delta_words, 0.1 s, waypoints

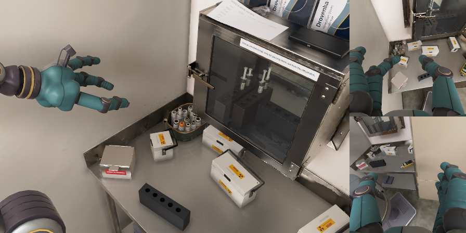R 61 727 -121, 48 39 78, 79 18 -58, 202, tips 0 -119 232, 37 116 235, 0 116 235, -37 116 235. L -196 591 747, 69 52 51, 57 5 -82, 63, tips 0 54 241, 37 -139 224, 0 -37 238, -37 -125 231. Camera 1106, 1 68 73, 100 -1 0

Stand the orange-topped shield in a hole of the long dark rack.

R right 1 L right 42 down 47 away 23 tipnear 3 cw 1 tipleft 13 close 24t500481492i500500500m500506497r500501499
